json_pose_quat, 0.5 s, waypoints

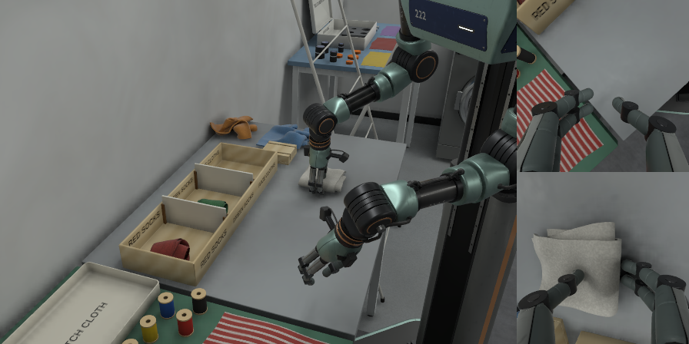R 205 -322 24, -16 -17 -97, 66 72 -24, 50, tips 0 -34 146, 12 33 147, -12 33 147. L 450 120 107, 15 -41 -90, -99 -3 -15, 25, tips 0 22 146, 12 -21 147, -12 -21 147. Base. Camera 854 809 800, -32 -81 -50, -93 38 -1
{"right": {"position": [0.205, -0.322, 0.024], "rotation": [0.043, -0.361, -0.925, 0.111], "gripper": 0.050, "thumb": [0.000, -0.034, 0.146], "index": [0.012, 0.033, 0.147], "middle": [-0.012, 0.033, 0.147]}, "left": {"position": [0.450, 0.120, 0.107], "rotation": [0.096, 0.689, -0.689, 0.204], "gripper": 0.025, "thumb": [0.000, 0.022, 0.146], "index": [0.012, -0.021, 0.147], "middle": [-0.012, -0.021, 0.147]}, "base": [0.000, 0.000, 0.000]}

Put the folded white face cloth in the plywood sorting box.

{"right": {"position": [0.209, -0.318, 0.025], "rotation": [0.056, -0.359, -0.921, 0.140], "gripper": 0.016, "thumb": [0.000, -0.014, 0.141], "index": [0.012, 0.017, 0.144], "middle": [-0.012, 0.017, 0.143]}, "left": {"thumb": [0.000, 0.021, 0.146]}}
